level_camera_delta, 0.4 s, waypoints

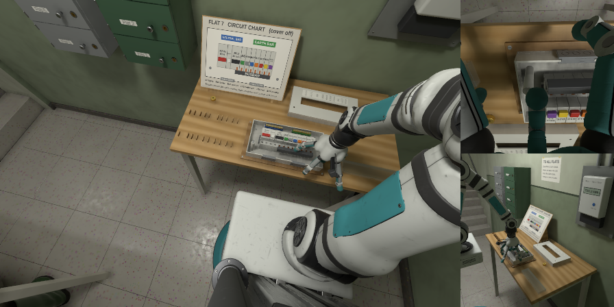R 337 680 308, -1 100 1, -37 -2 93, 140, tips 0 -124 123, 68 -22 147, 53 72 146, 12 -17 93, -81 -27 147. Base. Camera 760, 0 90 44, 100 0 0

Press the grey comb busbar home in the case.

R500512498497500499497t500501500i500501500m496497503r500500501l500500500 B500500500
